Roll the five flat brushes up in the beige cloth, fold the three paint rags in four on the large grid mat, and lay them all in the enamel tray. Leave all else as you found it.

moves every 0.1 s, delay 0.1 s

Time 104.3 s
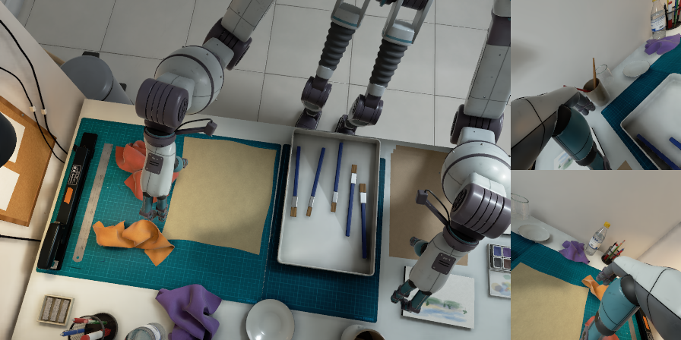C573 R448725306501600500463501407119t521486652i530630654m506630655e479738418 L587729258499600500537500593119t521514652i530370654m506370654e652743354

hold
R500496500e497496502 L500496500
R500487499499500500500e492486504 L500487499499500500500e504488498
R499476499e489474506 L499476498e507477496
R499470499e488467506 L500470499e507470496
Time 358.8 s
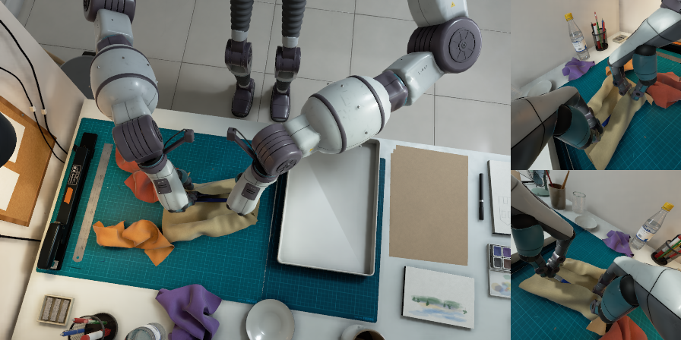C573 R456745310518594529509528404000t521551651i529567654m506565653e404706425 L487743309491594533537472589000t519448653i530439654m505440654e601681375

R500502492506500501500
Lt503497500i500498500m500499500
Lt503496499i500499500m500501500
R500498501 Lt503498499i501497500
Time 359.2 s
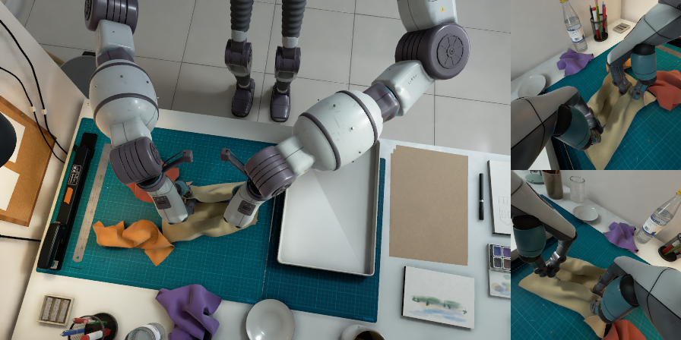C573 R455747306517590539509538408000t521551651i529567654m506565653e407703417 L487745305494590543536462585000t518450653i530439654m505436654e595679371

Lt503499499i501496500m501500500
L500501499
R499501499 L500501499t503497499i500497500m500501500
L500501499t502496499i500497500
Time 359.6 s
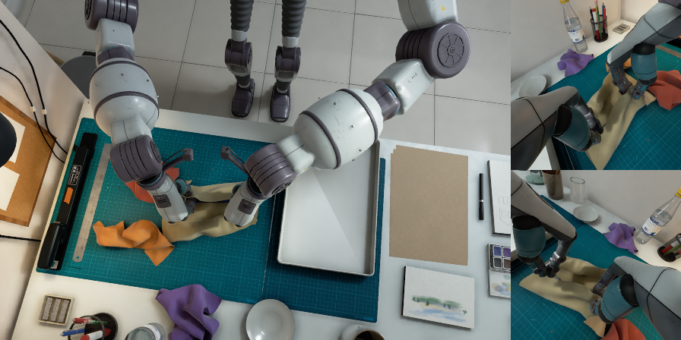C573 R455746307517591538509537408000t521551651i529567654m506565653e407703417 L487744306494591542536463586000t518451653i530439654m506436654e595679371

Li500497500
Lt502497499
Li501496500
Li501496500
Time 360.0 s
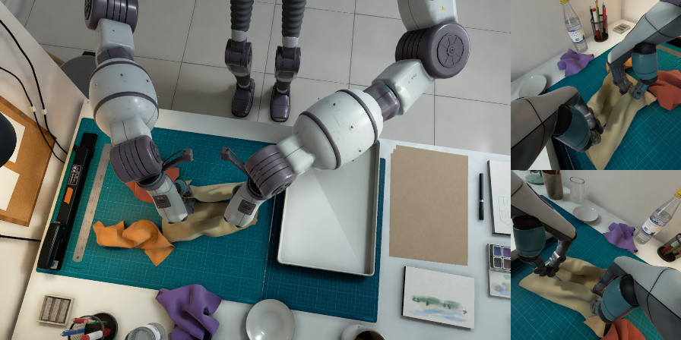C573 R455746307517591538509537408000t521551651i529567654m506565653e407703417 L487745305494591542536463586000t518451653i530439654m506437654e595680371

Li501496500
Li501496500
Li501496500
Li500496500
Li500496500
hold
Li501496500
Lt502498499i501496500
Li501495500
hold
Lt502497499i500497499
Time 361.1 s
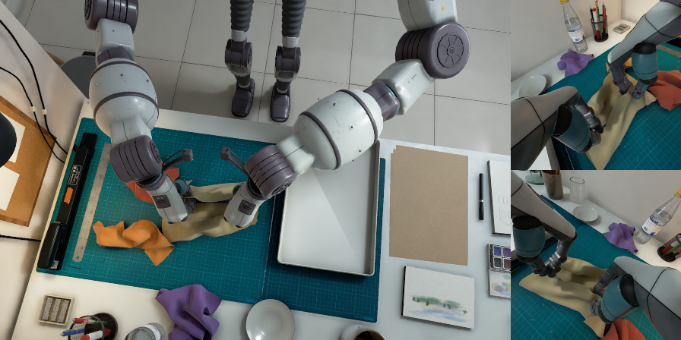C573 R455746307517591538509537408000t521551651i529567654m506565653e407703417 L487745305494591542536463586000t518451652i531438655m506437654e595680371

Li500499500
R500504496503500501500
R500507491505501502500 Lt500498500i500501500
R500509487507502503500
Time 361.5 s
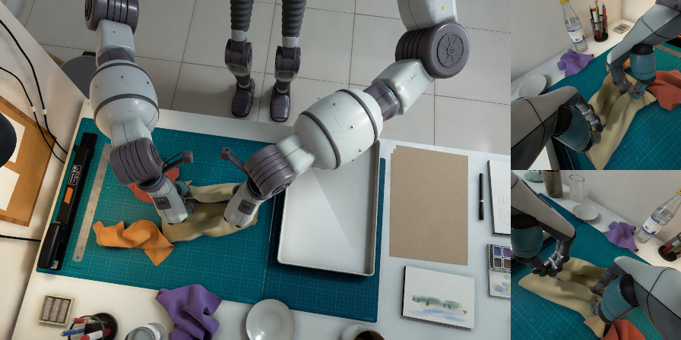C573 R455747306517590541508540409000t521551651i529567654m506565653e408702416 L487744305494591542536463586000t519449652i531435654m506437655e595680371

R499509488507502503500 Lt500497500
R499509490506501503500
R499509494505501503500 Li499502500
R499509496504501503500
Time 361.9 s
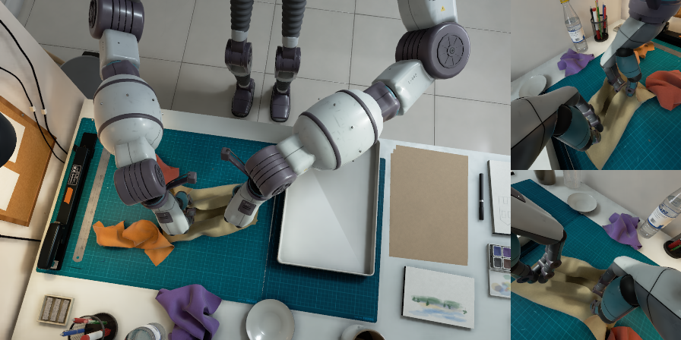C573 R455751301514586549505549413000t521551651i529567654m506565653e413698408 L487745305494591542536463586000t519448652i531435654m506436655e595679371

R500509497504501502500
Li500502499
R500503499501500501500
hold
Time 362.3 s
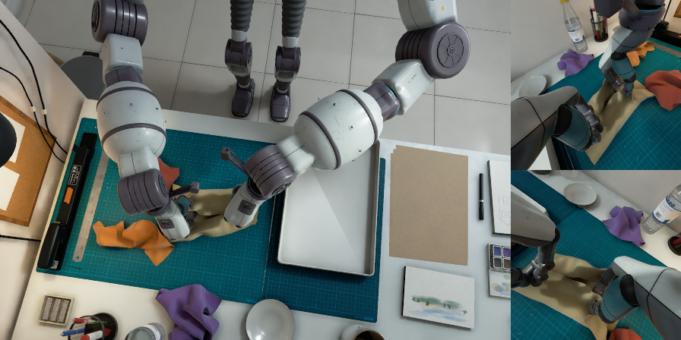C573 R455753301513584553503553415000t521551651i529567654m506565653e416696404 L487745305494591542536463586000t519449652i531436655m506436655e595679371

hold
hold
hold
R500500499496500500500 L501499500
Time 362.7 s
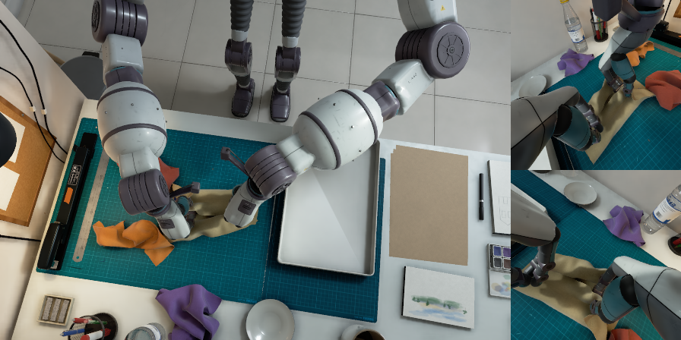C573 R455754301512584553502553415000t521551651i529567654m506565653e416696404 L487745305494591542536463586000t519449652i531436654m506436655e595680371

R500499498491500500500t501505499i500495498m500501500 L501497500t501499500i500501500m500500499
R500499498489500500500t500497501i500502500m500505501 L501496500t501504501i500496500m500495500
R500498498489500499500t500494502i500503500m500506501 L501496500t500503501i500497500m500497500
R500499498489500499500t500490502i500507500m500508501 L501497500t500506501i500494500m500494500
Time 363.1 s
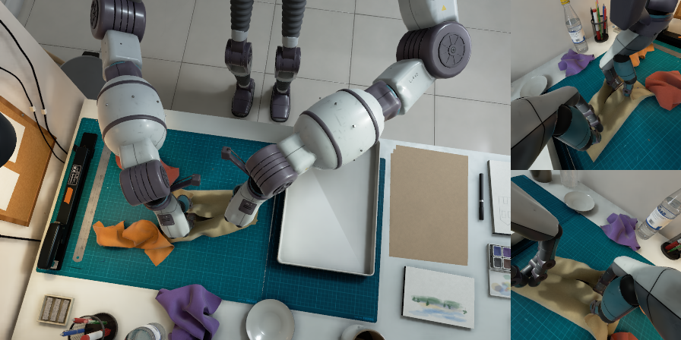C573 R455753299512590543502543410000t521550652i529569654m506568654e414699408 L487743305494591542536463586000t519450653i531434655m506434654e595679371

R500499498489500500500t500494501i500504500m500503500 L501497499t500502500i499498500m500499500
R500499498489500500500t500495500i500505500m500504500 L501497499t501504500i499496500m500496500
R501498498489500499500t500499500i500501500m500501500 L502496499500500499500t501501500i499499500m500499500
R501493499490499499500t500496500i500504500m500505500 L505493500498501498500t501504500i500496500m500496500
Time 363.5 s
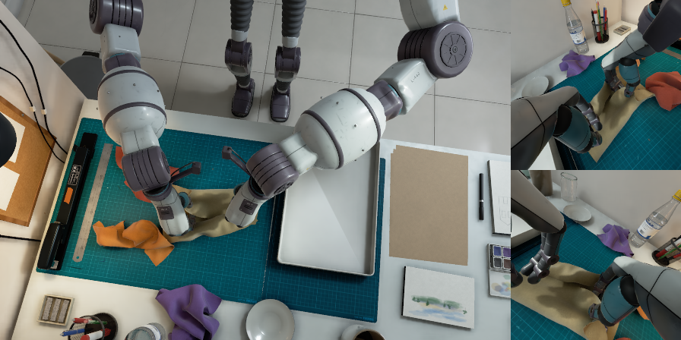C573 R455753298513595528503528404012t521542653i529574654m506574654e410703415 L488742305494591542536463586004t520454653i530430654m505430654e596679371

R501485499492498500500t500498500i500502500m500502500 L509489498495501498500t501501500i500499500m500499500
R500481499493498500500t500495500i500505500m500505500 L512488498494501498500t501504500i500496500m500496500e514491500
R500481501494498500500t500498500i500502500m500501500 L512489497494502498500t501501500i500499500m500499500
R494483506498498500500t500496500i500504500m500504500 L511491495495502498500t501504500i500496500m500496500
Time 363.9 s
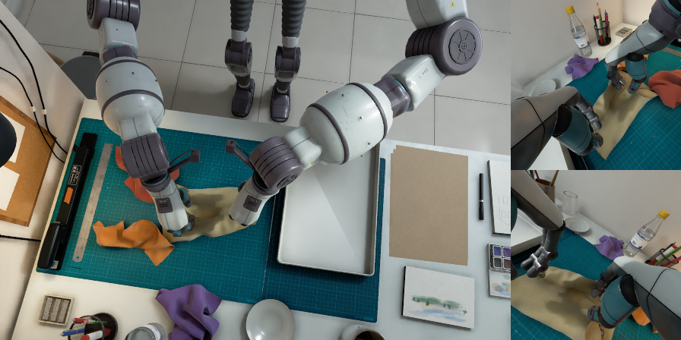C573 R455747297513598517505517402020t521538653i529578654m506578654e408704420 L492738304498593536536467587010t521457653i530426654m505427654e599676371

R487484511503498501500t500498500i500501500m500502500 L510494492497501498500t500501500i500499500m500499500
R482485513505498502500t500495500i500504500m500505500e482490500 L510495491497500499500t500504500i500496500m500496500
R482484513506498503500t500498500i500501500m500502500 L510496491497501499500t500501500i500499500m500499500
R482484514506498503500t500496500i500505500m500504500 L511497491497501499500t500505500i500496500m500496500
